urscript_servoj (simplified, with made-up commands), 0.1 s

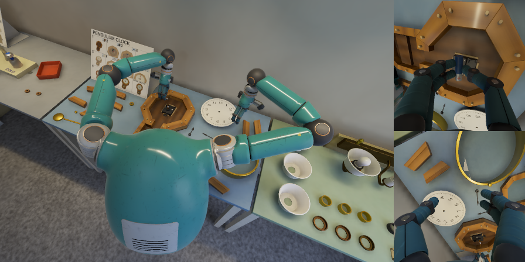R joints 91 112 -49 129 115 -93 -99, 348 -351 202, 0 0 -100, -81 59 0, 80, tips 0 -49 145, 12 48 147, -12 48 147. L joints 115 37 -79 69 -74 103 43, 524 65 111, -27 12 -95, 93 -24 -29, 9, tips 0 13 145, 12 -14 146, -12 -13 147. Torso joints 405. Base. Camera -257 -103 907, 57 -4 -82, 4 -100 7
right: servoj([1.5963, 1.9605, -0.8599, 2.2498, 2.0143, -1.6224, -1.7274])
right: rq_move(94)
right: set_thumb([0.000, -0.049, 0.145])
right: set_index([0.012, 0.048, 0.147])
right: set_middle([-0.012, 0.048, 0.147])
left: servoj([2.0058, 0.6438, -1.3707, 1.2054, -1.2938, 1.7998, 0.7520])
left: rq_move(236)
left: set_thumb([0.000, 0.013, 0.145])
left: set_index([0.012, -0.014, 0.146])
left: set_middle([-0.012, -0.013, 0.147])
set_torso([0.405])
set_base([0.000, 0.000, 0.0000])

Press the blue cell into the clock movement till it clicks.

right: servoj([1.5966, 1.9595, -0.8594, 2.2497, 2.0153, -1.6222, -1.7265])
right: rq_move(93)
right: set_index([0.012, 0.048, 0.146])
right: set_middle([-0.012, 0.048, 0.146])
left: servoj([1.9915, 0.4963, -1.3883, 1.0180, -1.3143, 1.8053, 0.6190])
left: rq_move(255)
left: set_thumb([0.000, 0.004, 0.142])
left: set_index([0.012, -0.006, 0.144])
left: set_middle([-0.012, -0.006, 0.144])
